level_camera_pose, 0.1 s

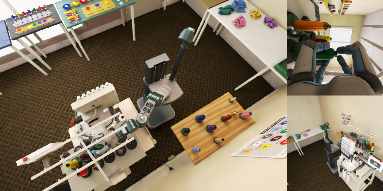R -293 895 15, -85 5 -52, -38 -73 56, 37, tips 0 -35 157, 19 0 151, 0 21 152, -37 0 157. Base. Camera 1338, 1 93 38, 100 -1 0
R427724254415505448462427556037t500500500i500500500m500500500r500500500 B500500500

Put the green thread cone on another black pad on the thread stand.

R427729254415505448461427556022t500510497i499497500m496499499r520498492
